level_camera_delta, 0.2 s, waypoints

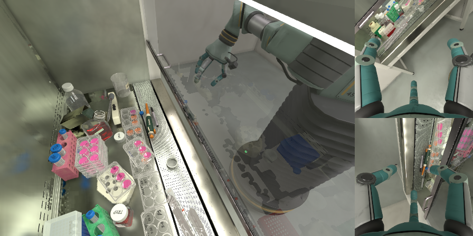R 104 395 556, -42 90 -10, -90 -40 17, 78, tips 0 -49 147, 40 23 147, -40 23 147. L 570 448 165, -86 50 2, 1 -2 100, 142, tips 0 82 147, 71 -41 147, -71 -41 147. Camera 677, 1 76 66, 100 -1 0

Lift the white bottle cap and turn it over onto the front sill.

R494545484535476506481t500506499i494496498m506496498 L500500500500500500500
